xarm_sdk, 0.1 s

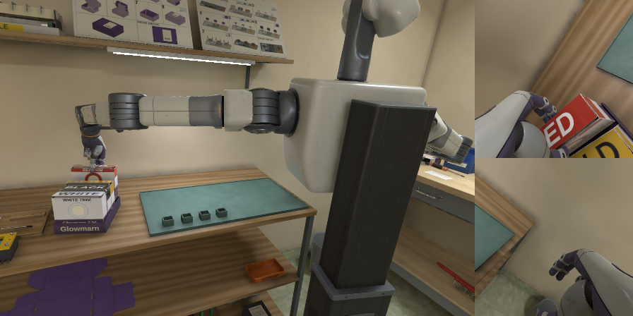R 517 -259 226, 9 2 -100, 96 26 9, 55, tips 15 11 124, 23 82 125, 6 82 126, -10 40 66, -21 39 60. L 453 749 166, -26 15 -95, -96 2 27, 40, tips 15 -19 124, 23 -74 126, 6 -74 125, -10 -43 56, -22 -42 51. Camera -603 414 564, 93 -19 -31, -18 -98 7
right.set_servo_cartesian([517.0, -259.1, 226.0, 174.7, 0.1, 105.0])
right.set_gripper_position(491)
right.move_thumb(14.8, 11.3, 124.5)
right.move_index(23.3, 81.6, 125.4)
right.move_middle(5.7, 82.0, 125.8)
right.move_ring(-9.7, 40.2, 66.1)
right.move_little(-21.1, 39.2, 59.7)
left.set_servo_cartesian([453.2, 748.5, 166.3, 164.4, 7.9, -93.1])
left.set_gripper_position(351)
left.move_thumb(15.1, -19.3, 124.2)
left.move_index(23.5, -74.3, 125.5)
left.move_middle(6.1, -73.6, 125.0)
left.move_ring(-10.0, -43.0, 56.2)
left.move_little(-22.1, -42.2, 50.8)

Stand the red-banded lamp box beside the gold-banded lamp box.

right.set_servo_cartesian([516.9, -259.2, 225.9, 174.7, 0.1, 105.0])
right.set_gripper_position(488)
right.move_thumb(14.7, 11.7, 124.3)
right.move_index(23.3, 81.5, 125.5)
right.move_middle(5.6, 82.0, 125.9)
right.move_ring(-9.8, 40.6, 65.9)
right.move_little(-20.5, 39.2, 59.6)
left.set_servo_cartesian([454.2, 748.2, 152.6, 164.3, 7.9, -93.1])
left.set_gripper_position(222)
left.move_thumb(16.1, -34.8, 121.4)
left.move_index(22.6, -64.7, 124.0)
left.move_middle(6.4, -65.4, 123.0)
left.move_ring(-10.2, -42.4, 55.9)
left.move_little(-21.7, -42.2, 50.8)
